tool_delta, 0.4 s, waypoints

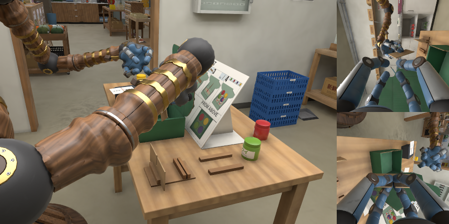R -7 296 759, -25 62 74, 53 -55 64, 5, tips 0 -12 178, 11 -1 178, -1 12 178, -12 1 178. L -92 251 952, 32 0 -95, -67 71 -23, 32, tips 0 26 179, 26 0 179, 0 -26 179, -25 0 179. Base. Camera 505, 2 42 91, 100 -4 0

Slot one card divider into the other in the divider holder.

R549529537463537500495t500510494i484503490m503485491r517495489 L500500500499499500499t500500499i500500500m500500500r500500500 B500500500
